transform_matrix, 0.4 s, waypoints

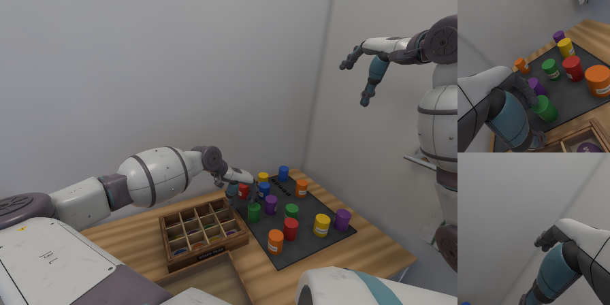R 788 100 540, 52 24 -82, 74 35 57, 119, tips 21 -14 152, 30 130 154, 6 130 155. L 666 411 112, 3 -3 -100, -70 72 -4, 55, tips 21 -21 153, 34 -96 154, 9 -96 154. Base. Camera 62 257 663, 83 28 -48, 30 -95 -3
right matrix: -0.420 0.743 0.521 0.788 0.907 0.348 0.236 0.100 -0.006 0.572 -0.820 0.540; gripper: 0.119; thumb: 0.021 -0.014 0.152; index: 0.030 0.130 0.154; middle: 0.006 0.130 0.155
left matrix: -0.717 -0.697 0.032 0.666 -0.697 0.716 -0.028 0.411 -0.003 -0.043 -0.999 0.112; gripper: 0.055; thumb: 0.021 -0.021 0.153; index: 0.034 -0.096 0.154; middle: 0.009 -0.096 0.154
base: 0.000 0.000 0.000

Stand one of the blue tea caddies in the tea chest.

right matrix: -0.421 0.743 0.521 0.788 0.907 0.347 0.237 0.099 -0.004 0.572 -0.820 0.539
left matrix: -0.658 -0.752 0.027 0.806 -0.753 0.658 -0.011 0.356 -0.009 -0.027 -1.000 0.112; gripper: 0.056; thumb: 0.021 -0.020 0.153; index: 0.034 -0.095 0.154; middle: 0.009 -0.095 0.154
